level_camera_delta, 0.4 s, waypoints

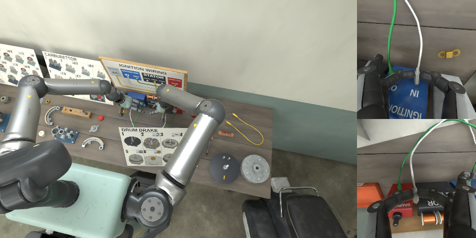R -73 1079 487, -4 99 13, -99 -6 14, 6, tips 0 -14 128, 23 89 140, 0 9 130, -23 78 145. L -294 1146 555, 24 96 14, -95 20 24, 7, tips 0 14 128, 23 -77 146, 0 -10 131, -23 -77 145. Base. Camera 1208, 0 93 38, 100 0 0

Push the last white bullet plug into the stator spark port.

R500500500500500500494t500508496i500500500m500486492r500500500 L501498505500500500493t500492496i500500500m500512492r500499500 B500500500
